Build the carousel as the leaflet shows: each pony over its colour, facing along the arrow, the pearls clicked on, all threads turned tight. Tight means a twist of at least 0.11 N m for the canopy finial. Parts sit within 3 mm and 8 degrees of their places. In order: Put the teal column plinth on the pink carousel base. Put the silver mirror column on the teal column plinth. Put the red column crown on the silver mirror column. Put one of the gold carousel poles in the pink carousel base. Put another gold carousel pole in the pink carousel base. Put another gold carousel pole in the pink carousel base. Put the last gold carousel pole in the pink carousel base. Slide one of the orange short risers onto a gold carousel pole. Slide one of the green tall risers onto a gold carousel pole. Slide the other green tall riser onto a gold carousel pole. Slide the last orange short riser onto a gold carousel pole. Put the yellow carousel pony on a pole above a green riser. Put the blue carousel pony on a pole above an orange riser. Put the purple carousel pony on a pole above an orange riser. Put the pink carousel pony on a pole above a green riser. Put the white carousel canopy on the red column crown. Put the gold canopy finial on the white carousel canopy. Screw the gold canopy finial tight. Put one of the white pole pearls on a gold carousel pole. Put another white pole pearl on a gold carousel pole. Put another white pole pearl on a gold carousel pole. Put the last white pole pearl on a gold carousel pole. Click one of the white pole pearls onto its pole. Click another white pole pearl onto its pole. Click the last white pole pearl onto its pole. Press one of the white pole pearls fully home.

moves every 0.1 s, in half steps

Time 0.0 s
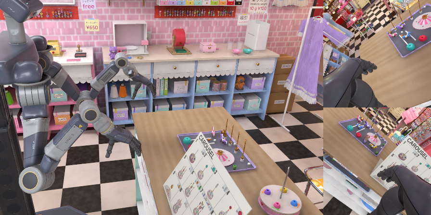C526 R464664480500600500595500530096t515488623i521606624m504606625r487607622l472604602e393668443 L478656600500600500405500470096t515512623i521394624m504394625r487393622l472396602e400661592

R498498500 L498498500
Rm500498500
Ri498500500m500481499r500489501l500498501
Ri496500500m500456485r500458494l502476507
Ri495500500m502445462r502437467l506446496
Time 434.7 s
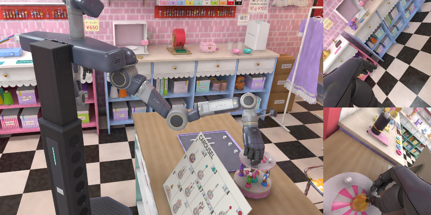C526 R596670480500600500507500400007t515535625i524557626m506557625r490540563l479539557e520644519 L382658686500600500484500401096t515512623i521394624m504394625r487393622l472396602e377673624

R496492501
hold
R498494498
hold
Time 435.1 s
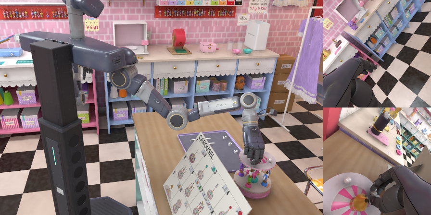C526 R596669480500600500507500400007t515535624i524557626m506557625r490540561l479539556e520644519 L382658686500600500484500401096t515512623i521394624m504394625r487393622l472396602e377673624

Rr500501499l500501499
R496498501
hold
hold
hold
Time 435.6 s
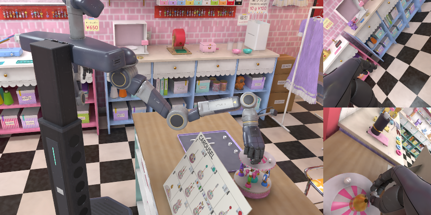C526 R596669480500600500507500400007t515535624i524557626m506557625r490541560l478540555e520644519 L382658686500600500484500401096t515512623i521394624m504394625r487393622l472396602e377673624

R498500500
hold
R496502501
hold
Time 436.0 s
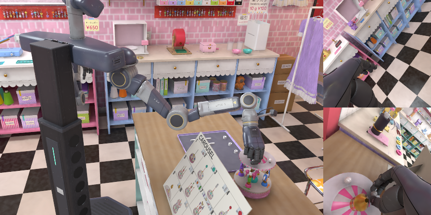C526 R596670480500600500507500400007t515535624i524557626m506557625r490541560l478540555e520644519 L382658686500600500484500401096t515512623i521394624m504394625r487393622l472396602e377673624

hold
hold
Rm500499500
Ri499498499
Rt500501500i500499500m500499500
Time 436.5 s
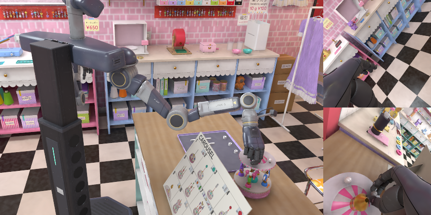C526 R596670480500600500507500400007t515535624i524557626m506557625r490541560l478540555e520644519 L382658686500600500484500401096t515512623i521394624m504394625r487393622l472396602e377673624

Rt500499500i500501500m500501500
R498496498t500498500i500502500m500502500
R498494498t500496500i500503500m500503500
R498490498t500495500i500504500m500504500
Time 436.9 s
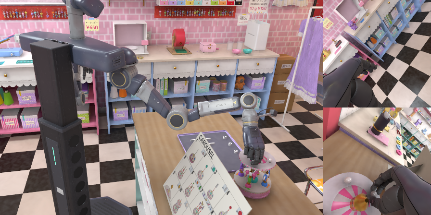C526 R596670480500600500507500400011t515533624i524560626m506559626r490541560l478540555e520644519 L382658686500600500484500401096t515512623i521394624m504394625r487393622l472396602e377673624

R496486501i500506500m500506500r500500502l500500502
R496482501r500499503
R498480498t500499500r500499504
R498486498l500500502
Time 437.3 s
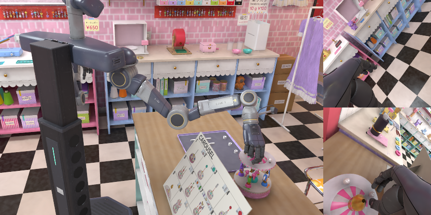C526 R595666480500600500508500400021t515529624i524565626m506565626r490540563l478540557e520643519 L382658686500600500484500401096t515512623i521394624m504394625r487393622l472396602e377673624

Rr500500502
Ri499499500l501499502
Ri499499499r500500501
R498494500t500504500i500494500m500495500l501499501
R497476507t500505500i500494500m500494500
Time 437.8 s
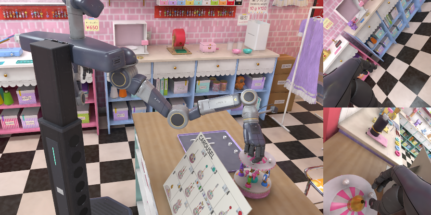C526 R596666480500600500507500400019t515530624i524563626m506564626r490540566l479539559e521643519 L382658686500600500484500401096t515512623i521394624m504394625r487393622l472396602e377673624

R495456519t500505500i500494500m500494500e508486497
R490454542500496500500t500505500i500493500m500494500
R487466563500492500500t500504500i500494500m500494500
R487496566500492500500t500504500i500493500m500494500
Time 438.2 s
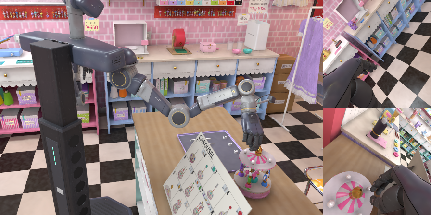C526 R594657489500600500510500401004t515536624i524555626m506556626r490540566l479539559e521642520 L382658686500600500484500401096t515512623i521394624m504394625r487393622l472396602e377673624

R490524556500494500500t500505500i500495499m500494499
R493538537t500505500
R494538517m500499500
R497522505t501505498i500499499m500497499
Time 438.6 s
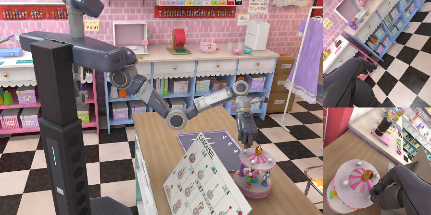C526 R593665498500600500513500401000t515539625i523548625m506551625r490540566l479539559e518648524 L382658686500600500484500401096t515512623i521394624m504394625r487393622l472396602e377673624

Rt501504498i500501500m500498499r500500498l500500499
R496498499i500501500
Rt501505499i500501500l500501498
Rr500500498
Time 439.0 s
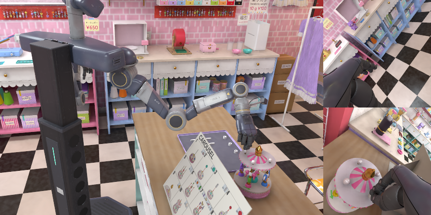C526 R593665498500600500513500401000t515539625i523548625m507550625r491540564l479540558e518649525 L382658686500600500484500401096t515512623i521394624m504394625r487393622l472396602e377673624

R498500500t501502499i501508502m500503500r500501499
R498502500t501495499i502512501m500510500r500500501l500499501
R498502500500498500500t500490500i502515502m500514501l500500502
R496502499t500489500i500513499r499500502l500500502
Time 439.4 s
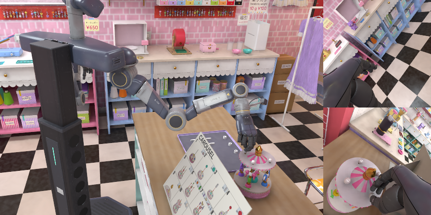C526 R593666498500600500514500401012t515533624i525560626m507561625r491540565l479539559e518649525 L382658686500600500484500401096t515512623i521394624m504394625r487393622l472396602e377673624

R496502499i499507499m500506500r499500502l500500501
R496502499t500497500i499503499
R498506500r500500501
R498508500
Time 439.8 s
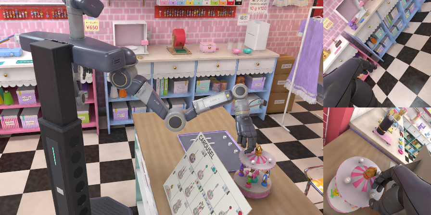C526 R593668498500600500514500401021t515529624i524565625m507565625r490540566l478539559e517650525 L382658686500600500484500401096t515512623i521394624m504394625r487393622l472396602e377673624

R496510501
R496510501
R496508501
hold
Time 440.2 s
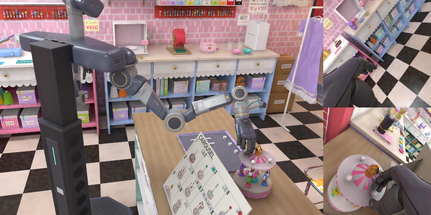C526 R592670498500600500514500401021t515529624i524565625m507565625r490540566l478539559e517651525 L382658686500600500484500401096t515512623i521394624m504394625r487393622l472396602e377673624

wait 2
Rt500505500i500495500m500495500
hold
Rt500505500i500495500m500495500
Rt500504500i500495500m500495500
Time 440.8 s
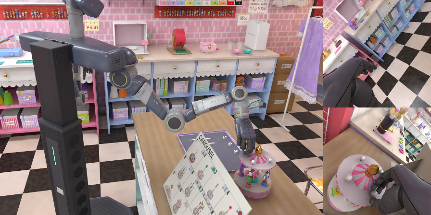C526 R592670498500600500514500401012t515533624i524560625m507560625r490540566l478539559e517651525 L382658686500600500484500401096t515512623i521394624m504394625r487393622l472396602e377673624

Rt500504500i500495500m500495500
Rt500504500i500494500m500498500
R498500500t500503499i500498499r500500499
Rt500505498m499498499r500500497l500500498
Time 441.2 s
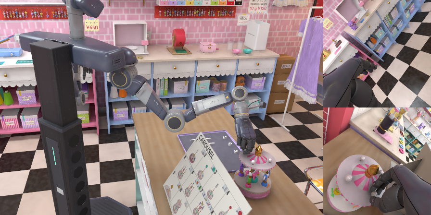C526 R592670498500600500514500401008t515535625i524556626m507558626r490540566l478539559e517651525 L382658686500600500484500401096t515512623i521394624m504394625r487393622l472396602e377673624

R498498500
R496496499t501504499r500500497l501500497
R496494499i499498499r500501498l501501498
R498492498
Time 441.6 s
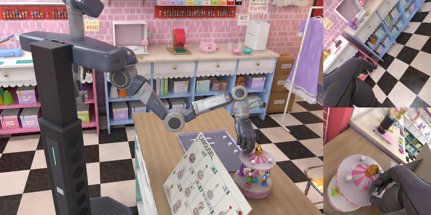C526 R592670498500600500514500401007t515535624i524557625m506557626r490540562l479540556e517651525 L382658686500600500484500401096t515512623i521394624m504394625r487393622l472396602e377673624

hold
hold
R496498501t500503499r500501499l500500499
hold
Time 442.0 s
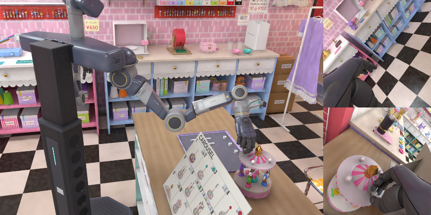C526 R592669498500600500514500401007t515535624i524557625m506557626r490541561l479540555e517650525 L382658686500600500484500401096t515512623i521394624m504394625r487393622l472396602e377673624

hold
hold
R498500498
R498502498
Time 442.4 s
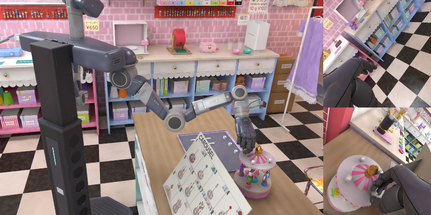C526 R592669498500600500514500401007t515535624i524557625m506557626r490542561l479540555e517650525 L382658686500600500484500401096t515512623i521394624m504394625r487393622l472396602e377673624

hold
R498500500
R498500500
hold
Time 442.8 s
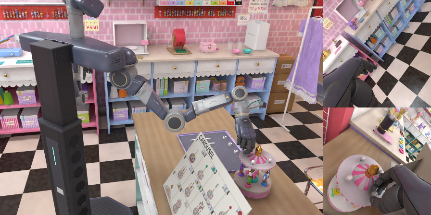C526 R593670498500600500514500401007t515535624i524557625m506557626r490542561l479540555e517651525 L382658686500600500484500401096t515512623i521394624m504394625r487393622l472396602e377673624

hold
Rt499503499i500499500m500499499
R496496499t500501500
R496494499t500499500i500501500m500501500
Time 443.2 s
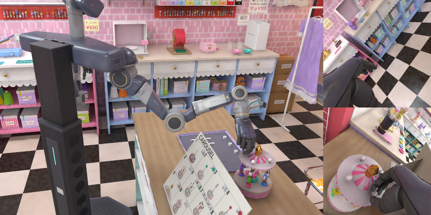C526 R592670498500600500514500401008t515535624i524557625m506558625r490542561l479540555e517651525 L382658686500600500484500401096t515512623i521394624m504394625r487393622l472396602e377673624

Rt500498500i500502500m500502500
R498492500t500496500i500504500m500504500
R498486500t500495500i500505500m500505500
R498482500i500505500m500505500r500500502l500500502
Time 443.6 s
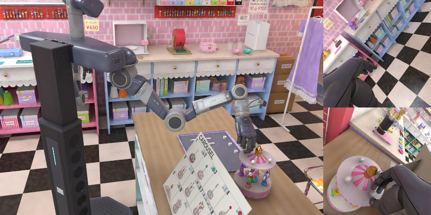C526 R592668498500600500514500401017t515530624i524562625m506562625r490542561l479540555e517650525 L382658686500600500484500401096t515512623i521394624m504394625r487393622l472396602e377673624

R496482499l500499503
R496486499
Rr500500502l500499503
R498498500
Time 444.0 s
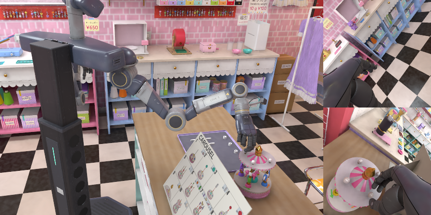C526 R592666498500600500514500401021t515529624i524564625m506564625r490541564l478539559e518649525 L382658686500600500484500401096t515512623i521394624m504394625r487393622l472396602e377673624

hold
Rr500499501
Rl501500500
Rt500505500i500495500m500495500r500499501
hold
Rt500505500i500495500m500495500
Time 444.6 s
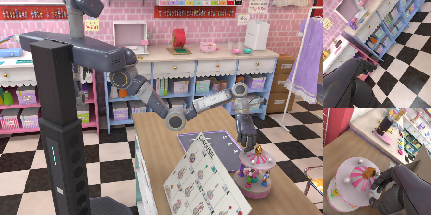C526 R592666498500600500514500401014t515532624i524561625m506561625r490540566l479539560e518649525 L382658686500600500484500401096t515512623i521394624m504394625r487393622l472396602e377673624

Rt500504500i500495500m500495500
Rt500504500i500495500m500495500
Rt500504500i500495500m500495500
Rt500504500i500494500m500495500
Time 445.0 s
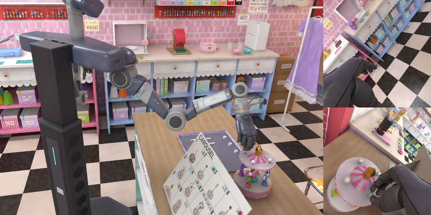C526 R592666498500600500514500401003t515537624i524555626m506555625r490540566l479539560e518649525 L382658686500600500484500401096t515512623i521394624m504394625r487393622l472396602e377673624

Rt500504500m500495500
Rt500505500
Rt500502499i499498499m500499499
Rt501507497i499496498m500496498r500500499l500500499
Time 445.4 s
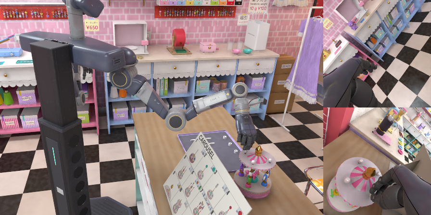C526 R592666498500600500514500401000t515541624i524551625m506551625r490540566l479539560e518649525 L382658686500600500484500401096t515512623i521394624m504394625r487393622l472396602e377673624

Rt501513495i498493497m500494496r500500497l500500497
Rt500505499i499497499m500497499l501500497
R498500498t500503500i499498500m500499500r500500497
R499504496r500500497l500501498
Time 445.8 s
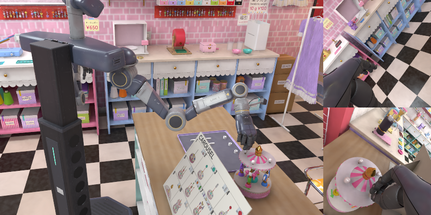C526 R593666498500600500514500401000t515542624i524551626m506550625r490540562l479539556e518649525 L382658686500600500484500401096t515512623i521394624m504394625r487393622l472396602e377673624

R499508496m500498499r500501498
R498508498t500503499i500498499m500498499
R498510500t500504498r500501501
R498514500t501509497i499496498m499496498
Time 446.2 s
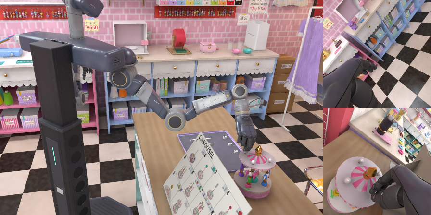C526 R593667498500600499514499401000t515542624i524550625m506549625r490541561l479540555e517650525 L381658686500600500484500401096t515512623i521394624m504394625r487393622l472396602e377673624

R498516500t502516494i498493497m499494497r499501498l500500499
R498520500i497491497m499493497l500501498
R498526500
R498530498r500501497l500501498
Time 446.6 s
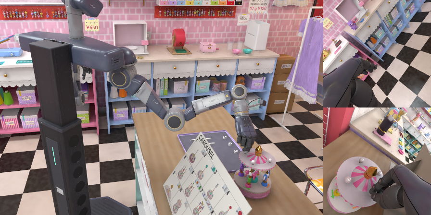C526 R593668498502600499514499401000t515543624i524550626m505548624r490542559l478541553e517650525 L381659686500600499484500401096t515512623i521394624m504394625r487393622l472396602e377673623

R498530498l500501498
R500530498
R500526498
R500516498
R500508498
